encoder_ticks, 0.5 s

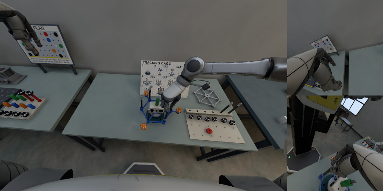R joints 77 64 -88 110 -57 57 110, 433 -127 1029, -5 -7 -100, -45 89 -4, 2, tips 17 42 134, 25 63 134, 6 58 130, -11 43 72. L joints 88 104 -60 135 84 -91 81, 503 418 1312, 0 0 -100, -87 -49 0, 35, tips 13 -16 134, 16 -87 136, 7 -47 80, -11 -43 71. Torso joints 792. Base. Camera 132 4 1486, 64 2 -77, 3 -100 0
2923,2777,1046,3304,1399,2700,3304,2,17,42,134,25,63,134,6,58,130,-11,43,72,3051,3228,1369,3579,3008,1012,2972,35,13,-16,134,16,-87,136,7,-47,80,-11,-43,71,792,0,0,2048

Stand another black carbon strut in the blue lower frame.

2911,2762,1036,3293,1387,2693,3304,0,19,50,132,24,58,132,6,55,129,-11,43,71,3052,3228,1369,3579,3009,1011,2972,35,13,-15,134,16,-87,136,7,-47,80,-11,-44,71,792,0,0,2048
